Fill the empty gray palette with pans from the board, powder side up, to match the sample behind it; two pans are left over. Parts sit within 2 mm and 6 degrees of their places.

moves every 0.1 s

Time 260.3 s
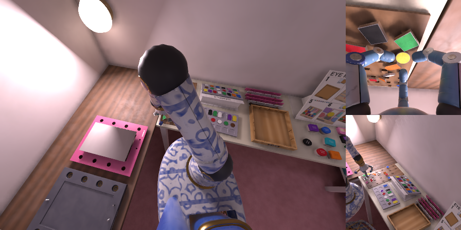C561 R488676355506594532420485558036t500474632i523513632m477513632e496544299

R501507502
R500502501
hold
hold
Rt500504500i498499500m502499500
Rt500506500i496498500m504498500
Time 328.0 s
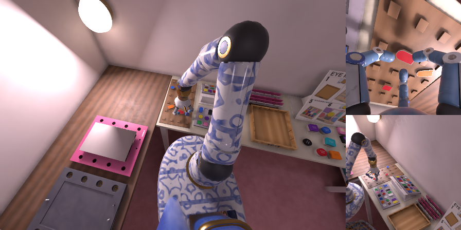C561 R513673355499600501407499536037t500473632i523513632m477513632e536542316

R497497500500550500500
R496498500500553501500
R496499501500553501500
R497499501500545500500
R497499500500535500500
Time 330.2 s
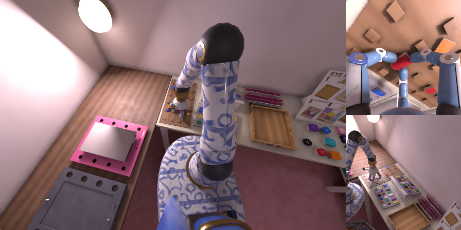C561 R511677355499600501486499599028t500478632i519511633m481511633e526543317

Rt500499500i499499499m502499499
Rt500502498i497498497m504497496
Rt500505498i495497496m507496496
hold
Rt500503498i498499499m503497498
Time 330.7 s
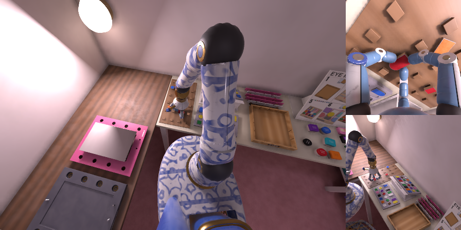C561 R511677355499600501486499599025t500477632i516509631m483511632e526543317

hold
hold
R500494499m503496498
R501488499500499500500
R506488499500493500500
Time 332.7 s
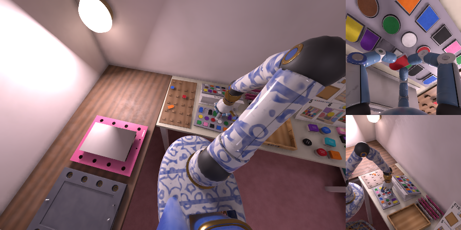C561 R574673347499600500400499509024t500477632i515509630m483511632e569542302

R525505497500479499500i499499500m504493496
R516503498500484499500
R508502499500491499500
hold
Rt500504498i502501501m502495498
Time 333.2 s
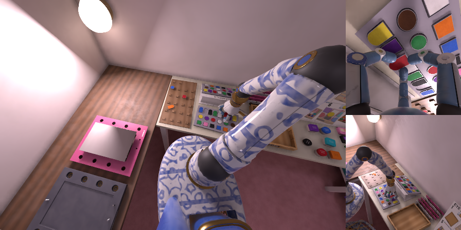C561 R582675346500600500401500484024t500477632i515509631m483511632e575545300

hold
R500500500t500503499i500500499m501496499
R500502500500498500500t500502499i500500499m501497499
R499505500500497501500
R499505500500498501500
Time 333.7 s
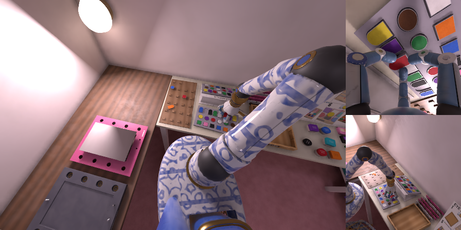C561 R581676346500600500402500482025t500477632i516509630m482510632e576545301

R500503500
hold
hold
Rm501498499
Rt500501500m500499500
R500499500t500499500m499500500
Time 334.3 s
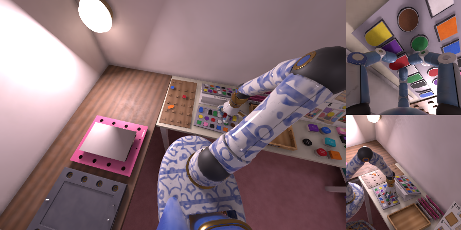C561 R581677346499600500402499481026t500477632i516509630m482510632e576546301

Rt500498500i501501500m499501500
Ri502501500m498501500
Ri503502501
Rt500499500i504502501m497502500
R500498499t500494501i509505502m493504500
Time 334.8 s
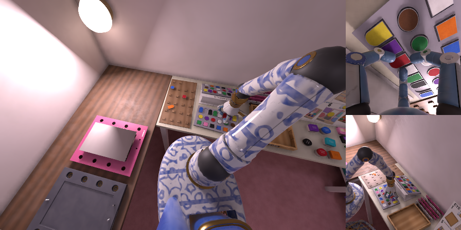C561 R581676346499600500402499481032t500475632i519511631m479512632e576546301

R500496499
R500493500
R498491501t500498500
R492492502
R484494504
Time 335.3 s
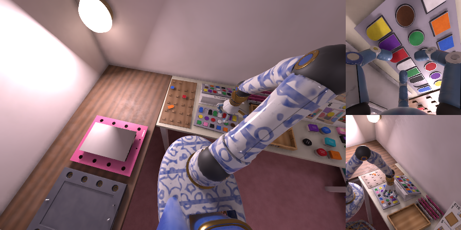C561 R579673347499600501402500481045t500469633i526515632m473515633e574544299

R474496507
R466498509
R459500510
R454500511
R452500512501500500500
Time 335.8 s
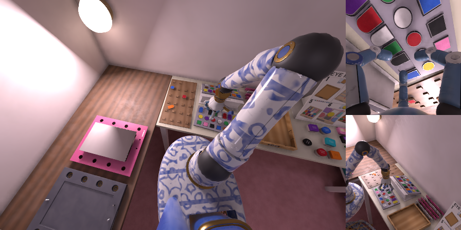C561 R558672352500600500402500481045t500469633i526515633m473515633e565542305

R451500513e481501515
R451500512
R452500512500501501500
R452499512500507501500
R452499512500514500500
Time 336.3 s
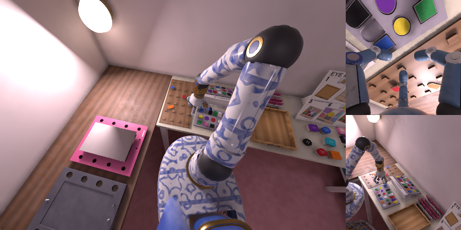C561 R532672358500600501401500489045t500469633i526515633m473515633e553543314

R452500512500521500500
R452500512500526501500
R451500512501529501500
R453500511501529500500
R459500510500528500500
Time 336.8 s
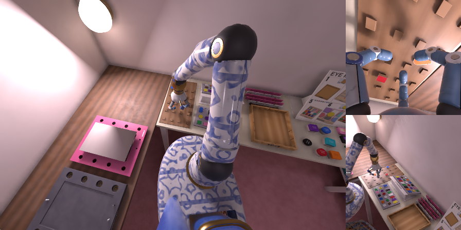C561 R506672364500600500407500538045t500469633i526515633m473515633e535546321

R465501509500527501500
R474501506501524501500
R484500504501518501500
R492500502501510501500
R497500501500503500500
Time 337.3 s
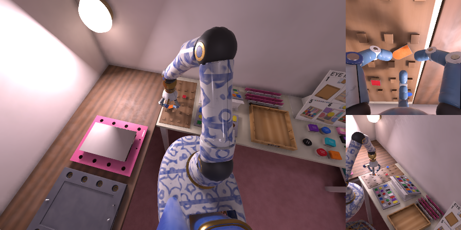C561 R496673367500600501425499566045t500469633i526515633m473515633e526548323

hold
hold
R501507500
R500514500
R500515500
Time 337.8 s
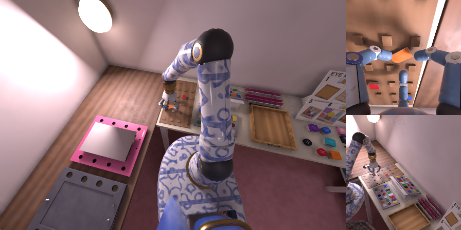C561 R495677367500600500425500566045t500469633i526515633m473515633e525550324

R500511500
R500505500
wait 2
R500500500t500501500i498499500m502499500
Rt500504500i496498500m504498500
Rm504498500
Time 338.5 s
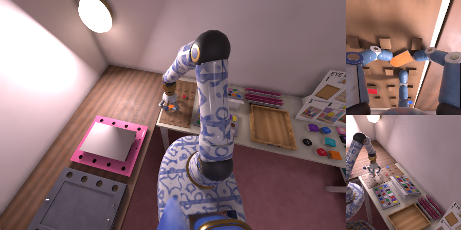C561 R495679367500600500425500566042t500470633i525514633m475514633e524551326

Rt500505500i496497500m504498500
Rt500505500i496497500m504498500
Ri496497500m504497500
Rt500503500i496498500m504497500
Rt500503500i496498500m504497500
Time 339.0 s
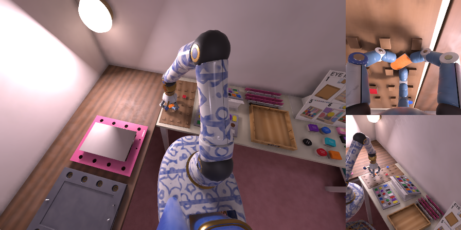C561 R495679367500600500425500566029t500477633i519511633m481511633e524551326

Rt500504500i495498500m505498500
Rt500500499i498499499m502499499
Rt500502497i496497496m505497496
Rt500504496i493496494m507495494
Ri494497496m506495496
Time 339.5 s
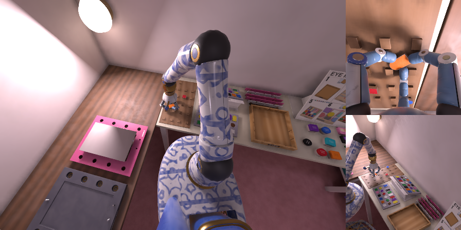C561 R495679367500600500425500566025t500477632i516509631m483511632e524551326

Ri496497498m505495496
Rm504495497
hold
hold
R500494500
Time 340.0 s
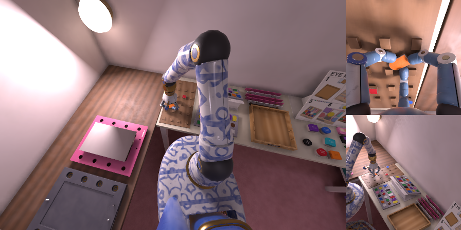C561 R495679367500600500425500566024t500477632i516509631m484511632e524551326

R501487500m503494496
R505485499500496500500
R510487497500492500500
R518492494500488500500t500506497i498498499m504494497
R527496491500485500500
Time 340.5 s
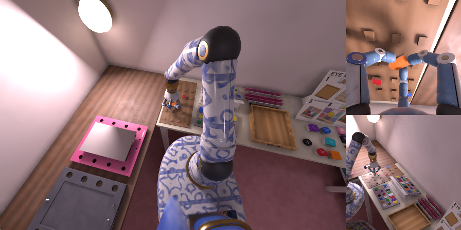C561 R500673366500600501418499557024t500476633i515509631m483510631e529547322

R536498488500484500500
R540499485500485500500
R542500484499485500500
R543500483499484500500t500506496i499498499m504493496
R543500485500484500500
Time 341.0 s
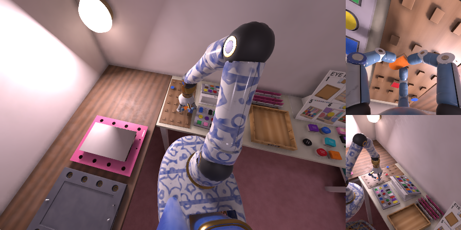C561 R521672358499600501405499530024t500476632i515508631m483510632e542542316

R543500486500484499500
R544500490499485499500
R544501494499485499500
R541504499499484500500t500506497i500499500
R534506503500484500500
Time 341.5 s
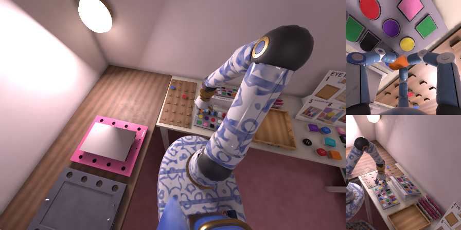C561 R544673354499600501400499501024t500476632i515508631m483510632e556542311

R525505504500487499500
R517503504500490499500
R508501503
Rt500504497i501500501m502495498
hold
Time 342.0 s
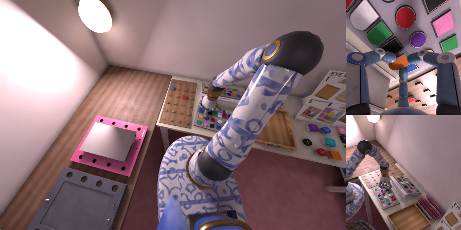C561 R552675355499600500401499486025t500476632i516508631m483510632e562544311

Rt500505497i501500501
Rt500503499i499501499m502497499
R500503499500498500500
R500505498
R499505499500498500500t500502499m502497498
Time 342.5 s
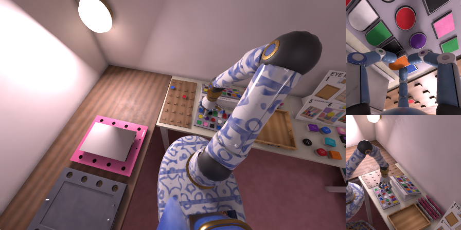C561 R552676355499600500401499484025t500477632i515509631m482510633e562545312

R499503500
hold
hold
hold
R500498500
R500496500
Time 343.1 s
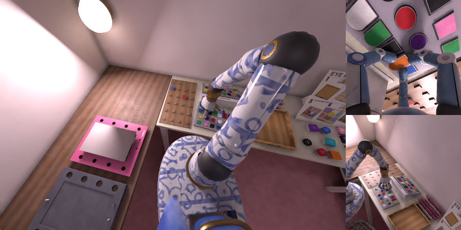C561 R552676355499600501401499483025t500477632i515509631m482510632e562545312

hold
hold
hold
R501501499500499500500
R502501499500497500500
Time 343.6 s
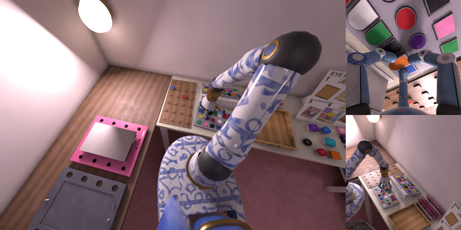C561 R552676355499600500402500482025t500477632i515509631m482510632e562545312

R501502500
R500502500
hold
hold
Rt500501499m502498498
R500499500t500501500m501499500
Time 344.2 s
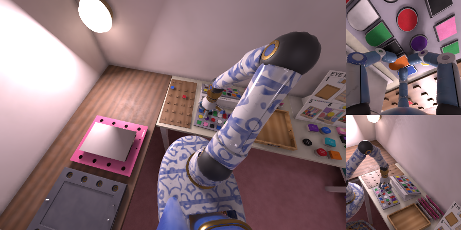C561 R552677355499600501402499480025t500477632i515509631m482510632e563545312

Rt500499500m499500500
Ri501501500m498501500
Rt500498500i502501500m498501500
Ri505503501m497502500
Ri505503501
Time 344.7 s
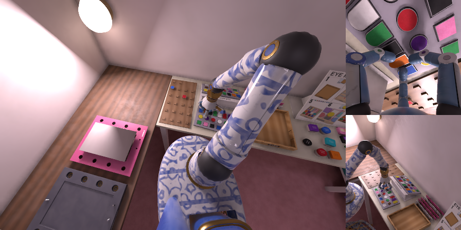C561 R552676355499600500402500481029t500475632i517510631m480511632e562545312

R500498500t500494500i509505501m494504500
R500496500t500491504i512507506m490506505
R500492500t500488509i513508511m487508511
R500487499t500484513i514508512m486508512
R501478498500503500500t500483510i513508508m486508508
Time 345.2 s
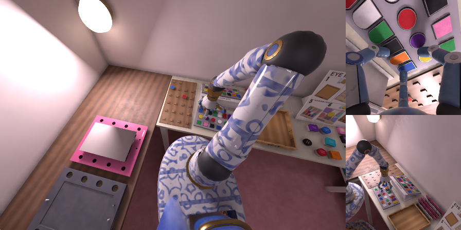C561 R552673355500600501402500480064t500461642i535520642m465520643e562543309

R503469496500507500500t500482505i516509504m484509504
R507464491500514501500t500482501i517509502m483509502
R510463487500520501500t500481500i517510501m483509501
R512462485499525500500t500483500i516509500m484509500
R513464483499527500500t500482499i516509499m485509499
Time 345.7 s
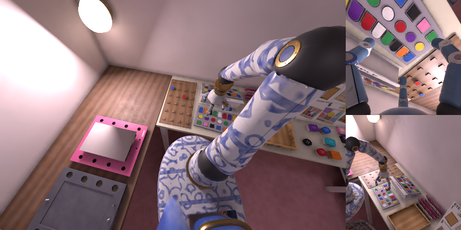C561 R557654350500600501401500510122t500431647i559534647m440534647e554533292

R514469482499529501500t500488499i512507499m489507499
R514474482499530501500t500494500
R514478483499528500500t500497500i502501500
R513481484499526500500
R511485486499523500500
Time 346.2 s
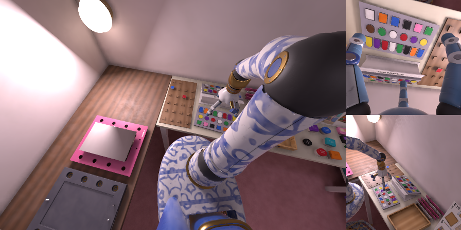C561 R564640340500600501419499559142t500417646i571541646m429541646e542528279

R509490489499519500500t500501500
R506495494500510500500t500501500
hold
hold
R499500500499500500500
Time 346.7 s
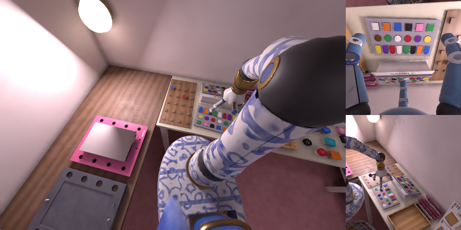C561 R567638337500600501431499572142t500418646i571541646m429541646e539528276

hold
R500500500
hold
hold
R499505501500502500500t500506500i494497500m505497500
R498509503500505500500t500512500i489494500m510494500
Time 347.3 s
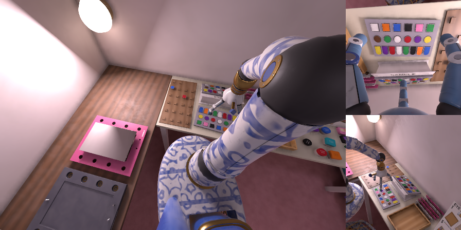C561 R566639337500600500433500574140t500422647i567539647m432539647e540528277

R497511504500507500500t500512500i489494500m510494500
R496511504500508500500t500509500i490494500m510494500
R496510505500509500500t500506500i490494500m510494500
R496510506501511500500t500504500i490494500m510494500
R495511506501512500500t500505500i490494500m510494500
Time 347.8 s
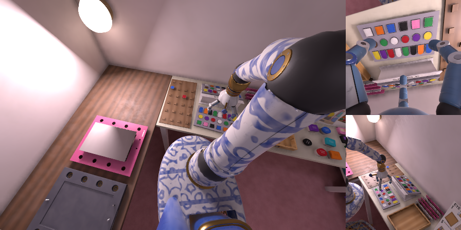C561 R564645340500600500447499585105t500436647i551529647m449530647e545529281

R494511506500512500500t500507500i490494500m510494500
R494511507500513500500t500508500i489494500m510494500
R494510508500513500500t500509500i490494497m510494498
R494510508500513500500t500509499i490494492m510494493
R494510508501514499500t500509500i489494488m510494490e509504510
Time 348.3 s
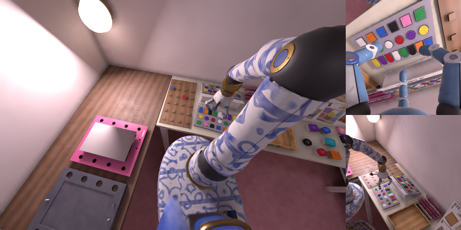C561 R561651344500600500469500595071t500449646i534519641m465520642e549530287

R494511507501514499500t500509500i490494490m511494489
R493511507500514500500t500511494i491495493m510494492
R493510508500514500500t500512490i497498497m503498496
R494510508501514500500t500512487i497498499m502499498
R494510507501514500500t500511492m502499500
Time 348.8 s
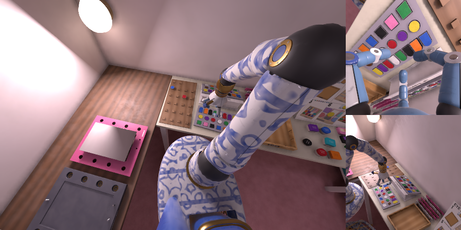C561 R557657348500600501496499600044t500468635i524514632m475514632e552533293

R494511507500513500500t500506498m502499499
R494511508500513500500t500498504i495498498m505497498
R494510507501512500500t500496501i499500500m501500500
R495510505501511500500t500501498
R495510505500510500500t500504496i502501501m499501501
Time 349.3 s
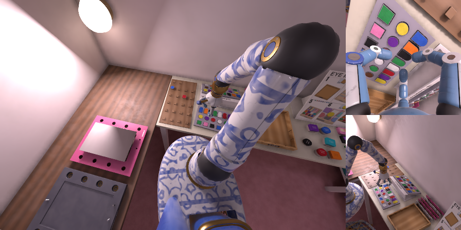C561 R554663352500600501519499598039t500470634i522513632m477513632e553536300

R496511505500509500500t500504498
R496511505500508500500t500503499
R497510504501506500500
R498510502501505500500
R499510501
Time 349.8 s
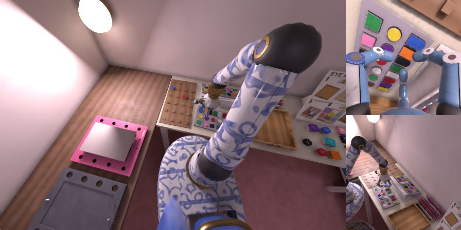C561 R552669354500600501531499595037t500473632i523513632m477513632e553539306

R500511500
R500511500
R500510500
hold
R500501500
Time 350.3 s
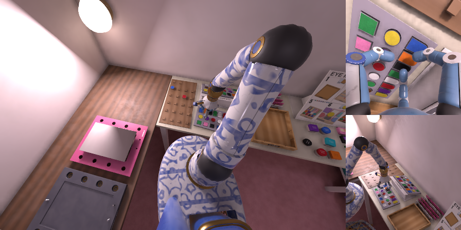C561 R552673354500600501531499595037t500473632i523513632m477513632e554541310

hold
hold
R501501502500499500500
R501503504
R500505504
R500506502
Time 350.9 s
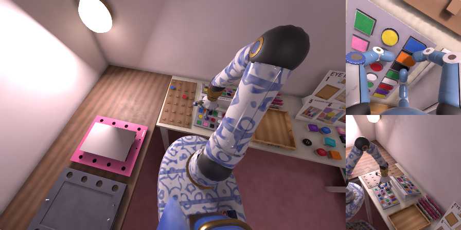C561 R552675355500600501530499595037t500473632i523513632m477513632e554542312

R500506500
R500505499
R499503500
R497501501
R497500501
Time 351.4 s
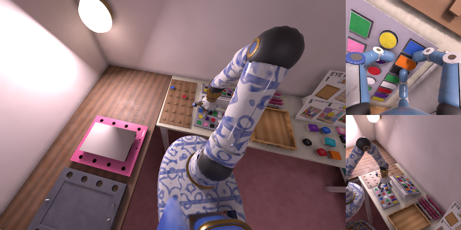C561 R552677355500600501530499595037t500473632i523513632m477513632e554543314

R498500501
R498499500
R498499500
R499498500
R501496500
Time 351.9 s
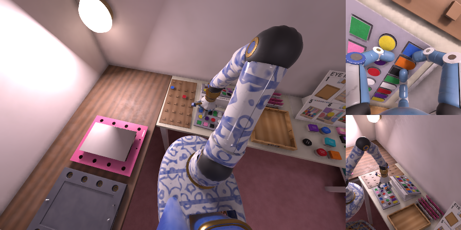C561 R551676355500600501530499595037t500473632i523513632m477513632e553543314

R501491500
R501489499
R501492499
hold
hold
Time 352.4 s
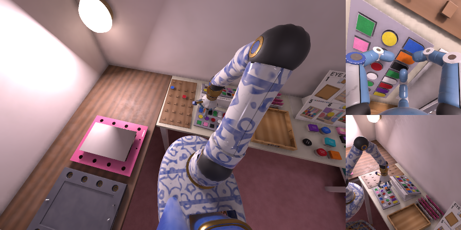C561 R551673355500600501530499595037t500473632i523513632m477513632e553541311

hold
R500495500t500497500i503501500m497502500
R500488500499499500500t500493503i508504504m492504504
R501479498499496500500t500490508i512507511m488507511
R503471496500492500500t500484513i514508513m486508513
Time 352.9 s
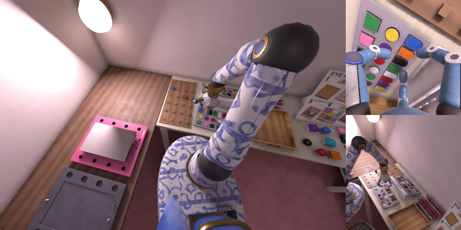C561 R552666355500600501526499597058t500464639i533519640m467519640e553539307

R508467491500486500500t500482510i512507508m488507508
R511466487500479501500t500484505i515509504m485509504
R513466484499474501500t500485501i516509501m484509501
R515466483499471500500t500482500i517510501m483510501
R516471481499469500500t500482500i516509500m484509500
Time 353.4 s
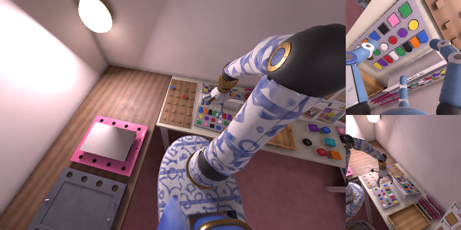C561 R559648347500600501482499598113t500436647i557533647m444533647e549531289

R516476481499468500500t500480500i515509500m484509500
R515480482499469500500t500488500i512507499m488507499
R513483484499473500500m493504500
R512487486499477500500t500495500
R510491489499481500500t500497499
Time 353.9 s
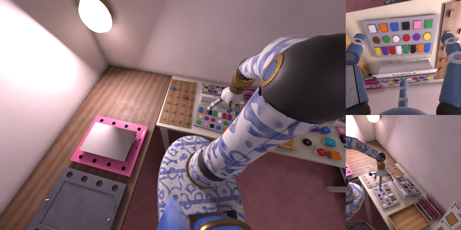C561 R566639338500600500436500577142t500418647i571541646m428541647e541528278

R506495494500488500500
hold
R500500499
Rt500500501
hold
hold
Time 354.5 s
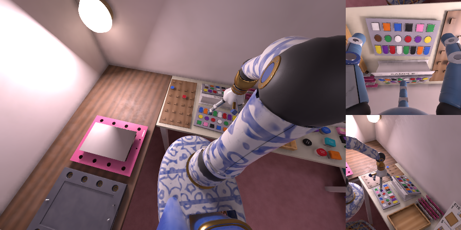C561 R567638337500600500431500572142t500418647i571541646m429541647e539528276

hold
hold
hold
hold
hold
